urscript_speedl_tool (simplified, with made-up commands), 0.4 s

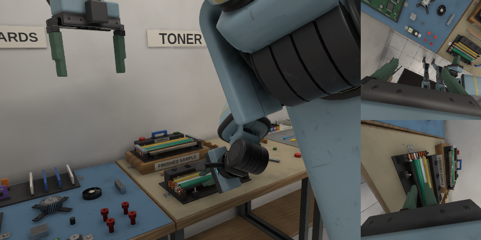R 58 330 708, -42 57 71, -29 -82 49, 20. L -166 -3 500, 0 100 0, 69 0 73, 110. Base. Camera 384, -1 21 98, 100 5 0

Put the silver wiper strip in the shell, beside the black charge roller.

right: speedl(in_tool([-0.028, 0.181, 0.076, 0.82, 0.00, -0.02]), a=5)
right: rq_move(209)
left: speedl(in_tool([0.000, 0.000, 0.000, 0.00, 0.00, 0.00]), a=5)
left: rq_move(0)
set_base([0.000, 0.000, 0.000])
